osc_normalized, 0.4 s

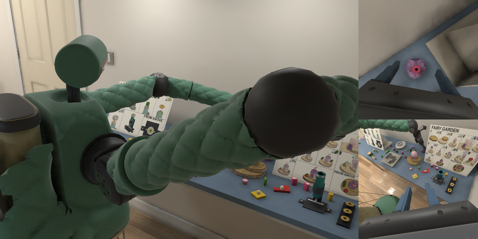R 629 -476 389, 40 60 -69, 84 -55 0, 35. L 1028 -57 74, 32 -19 -93, -51 -86 -1, 92. Base. Camera -304 -910 795, 61 71 -36, 77 -64 2

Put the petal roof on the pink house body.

[0.000, 0.000, 0.000, 0.000, 0.000, 0.000, 0.37, 0.002, 0.003, -0.041, -0.006, 0.000, 0.000, -0.68, 0.000, 0.000, 0.000]
